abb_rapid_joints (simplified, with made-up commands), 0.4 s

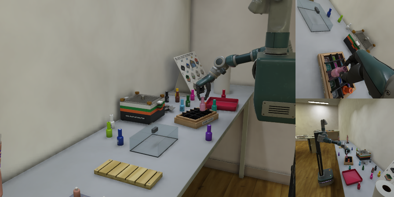R joints 64 105 -81 94 124 -45 -49, 386 -532 1036, 0 1 -100, 93 37 0, 5, tips 15 33 124, 15 62 126, 6 45 63, -10 43 56, -22 41 51. Torso joints 789. Base. Camera 108 1100 1488, 34 -90 -27, -94 -35 -2
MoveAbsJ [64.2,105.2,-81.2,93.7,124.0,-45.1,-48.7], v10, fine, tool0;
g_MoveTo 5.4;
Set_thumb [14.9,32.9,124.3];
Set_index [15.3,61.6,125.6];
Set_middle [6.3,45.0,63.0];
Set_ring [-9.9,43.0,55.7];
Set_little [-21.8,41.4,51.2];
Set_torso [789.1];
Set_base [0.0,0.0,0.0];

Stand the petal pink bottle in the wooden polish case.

MoveAbsJ [63.9,104.9,-82.2,93.4,124.4,-44.1,-49.6], v30, fine, tool0;
g_MoveTo 0.0;
Set_thumb [15.9,48.3,119.6];
Set_index [17.7,46.4,120.6];
Set_middle [6.3,44.5,63.2];
Set_ring [-10.0,42.5,55.8];
Set_little [-21.5,41.4,51.2];
Set_base [0.0,-0.1,0.0];
